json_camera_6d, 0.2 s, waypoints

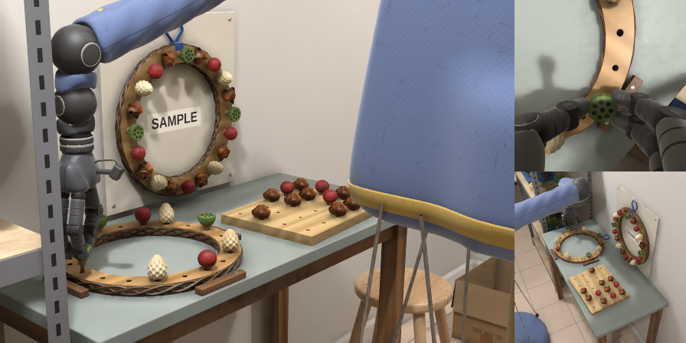R -325 135 1369, -1 97 23, -20 22 -95, 26, tips 0 -24 176, 15 24 178, -15 24 178. Base. Camera 546, 0 -97 -25
{"arm": {"position": [-0.325, 0.135, 1.369], "rotation": [0.979, 0.052, -0.198, -0.204, 0.224, -0.953], "gripper": 0.026, "thumb": [0.000, -0.024, 0.176], "index": [0.015, 0.024, 0.178], "middle": [-0.015, 0.024, 0.178]}, "base": [0.000, 0.000, 0.000]}

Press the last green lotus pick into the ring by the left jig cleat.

{"arm": {"position": [-0.326, 0.147, 1.371], "rotation": [0.979, 0.053, -0.198, -0.205, 0.224, -0.953], "gripper": 0.011, "thumb": [0.000, -0.002, 0.167], "index": [0.015, 0.007, 0.172], "middle": [-0.015, 0.005, 0.171]}, "base": [0.000, 0.000, 0.000]}
